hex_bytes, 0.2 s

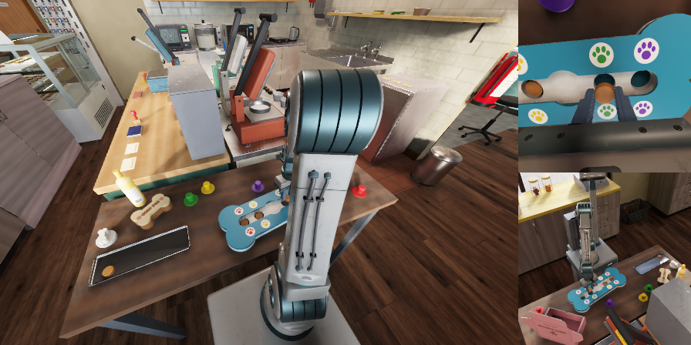R 115 568 452, 0 100 0, 87 0 48, 28. Base. Camera 638, 0 69 72, 100 0 0

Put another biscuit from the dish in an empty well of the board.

8127FE8F5800800800C3B800800800
